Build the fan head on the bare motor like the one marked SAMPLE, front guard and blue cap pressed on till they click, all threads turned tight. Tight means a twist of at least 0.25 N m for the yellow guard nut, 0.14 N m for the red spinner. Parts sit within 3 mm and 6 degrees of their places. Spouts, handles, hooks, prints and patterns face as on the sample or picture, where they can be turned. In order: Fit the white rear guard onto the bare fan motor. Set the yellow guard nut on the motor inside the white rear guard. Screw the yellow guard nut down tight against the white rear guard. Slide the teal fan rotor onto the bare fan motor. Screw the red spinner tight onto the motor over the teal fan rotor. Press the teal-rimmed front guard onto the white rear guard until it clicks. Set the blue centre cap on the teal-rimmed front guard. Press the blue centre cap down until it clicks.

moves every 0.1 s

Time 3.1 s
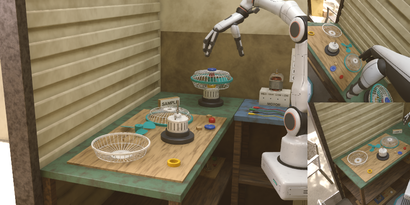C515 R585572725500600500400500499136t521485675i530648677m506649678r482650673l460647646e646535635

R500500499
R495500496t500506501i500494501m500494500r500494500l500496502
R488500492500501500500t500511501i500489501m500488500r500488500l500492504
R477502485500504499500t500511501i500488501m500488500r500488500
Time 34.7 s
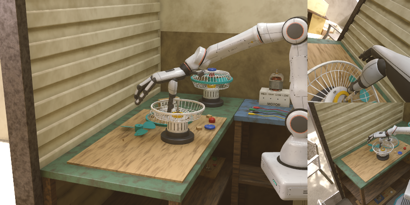C515 R502621668468595496406468486129t522497679i530647677m506647678r482647673l460646646e638536633

R522500515t495488496
R526501506t499486496
R525501495t503488497
R522500487t505491498
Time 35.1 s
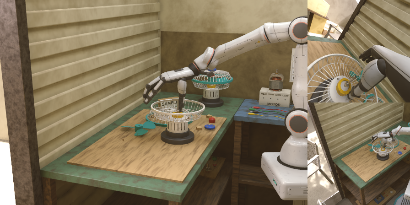C515 R512621671467594496407467486136t515483674i530647677m506647678r482647673l460646646e643535630

R515500485t507495499
R508499487t506500500
R504496493
R503492498t503503501
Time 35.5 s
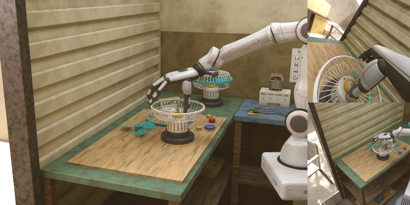C515 R515620666468595497407467486136t522481674i530647677m506647678r482647673l460646646e649535626

R501493500t501504501
Rt500504502
Rt499503501
R501500500t499502501
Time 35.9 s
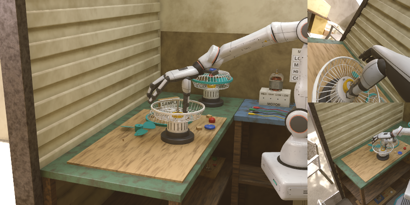C515 R516619666468595496406468486136t522485675i530647677m506647678r482647673l460646646e649535626

hold
hold
R500503500
R499507499
R498506495
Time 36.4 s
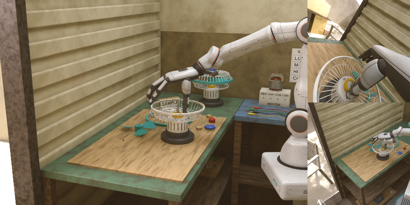C515 R516620666468595496406468486136t522484675i530647677m506647678r482647673l460646646e649535626

R497504490
R493501484t500504501
R487499482
R480499486t501508502
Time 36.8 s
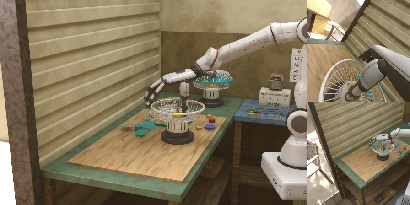C515 R513621661469595496406468486136t522480674i530647677m506647678r482647673l460646646e649535626

R476499494t499510503
R476500505t496511503
R479500514t494509502
R486500521t490505501
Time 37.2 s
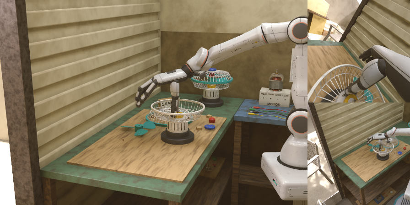C515 R502621662469595496406469487132t528493678i530647677m506647678r482647673l460646646e641535630

R494500525t488500499
R505499525t490496498
R514499523t494493497
R521500514t498490497
